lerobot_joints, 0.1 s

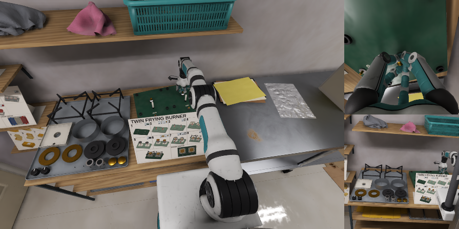R joints 1 80 30 0 70 69, 811 -16 91, 0 0 -100, 34 -94 0, 8, tips 0 -13 146, 6 -11 145, 10 -3 141, 7 9 141, -7 11 139. Torso joints 839. Base. Camera 19 176 896, 58 -8 -81, -14 -99 0
{"j1.pos": 1.2, "j2.pos": 80.3, "j3.pos": 29.7, "j4.pos": -0.2, "j5.pos": 70.0, "j6.pos": 69.1, "grip.pos": 5, "thumb_x.pos": 0.0, "thumb_y.pos": -13.0, "thumb_z.pos": 146.5, "index_x.pos": 6.0, "index_y.pos": -11.5, "index_z.pos": 144.8, "middle_x.pos": 10.1, "middle_y.pos": -3.1, "middle_z.pos": 140.8, "ring_x.pos": 7.4, "ring_y.pos": 9.2, "ring_z.pos": 141.0, "little_x.pos": -7.2, "little_y.pos": 11.3, "little_z.pos": 139.4, "t1.pos": 838.7, "forward.pos": 0.0, "left.pos": 0.0, "turn_left.pos": 0.0}

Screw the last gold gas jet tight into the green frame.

{"j1.pos": 1.2, "j2.pos": 79.9, "j3.pos": 30.7, "j4.pos": -0.1, "j5.pos": 70.0, "j6.pos": 74.1, "grip.pos": 0, "thumb_x.pos": 0.0, "thumb_y.pos": -14.0, "thumb_z.pos": 146.4, "index_x.pos": 11.0, "index_y.pos": -3.4, "index_z.pos": 146.8, "middle_x.pos": 6.1, "middle_y.pos": 8.9, "middle_z.pos": 146.8, "ring_x.pos": -5.6, "ring_y.pos": 8.2, "ring_z.pos": 147.0, "little_x.pos": -12.2, "little_y.pos": -3.7, "little_z.pos": 146.4, "t1.pos": 838.7, "forward.pos": 0.0, "left.pos": 0.0, "turn_left.pos": 0.0}
